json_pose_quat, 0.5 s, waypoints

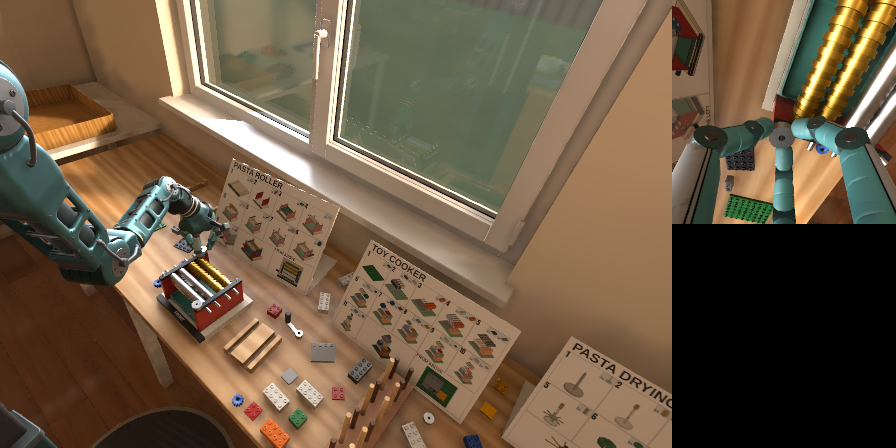R 469 95 132, 0 1 -100, -90 44 1, 21, tips 0 -20 153, 15 9 152, -16 9 152. Base. Camera -102 -514 918, 72 26 -64, 41 -91 10
{"arm": {"position": [0.469, 0.095, 0.132], "rotation": [0.000, -0.530, 0.848, 0.004], "gripper": 0.021, "thumb": [0.000, -0.020, 0.153], "index": [0.015, 0.009, 0.152], "middle": [-0.016, 0.009, 0.152]}, "base": [0.000, 0.000, 0.000]}

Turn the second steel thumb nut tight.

{"arm": {"position": [0.471, 0.095, 0.132], "rotation": [0.000, -0.003, 1.000, 0.001], "gripper": 0.004, "thumb": [0.000, -0.007, 0.146], "index": [0.001, 0.000, 0.144], "middle": [-0.001, 0.000, 0.144]}}
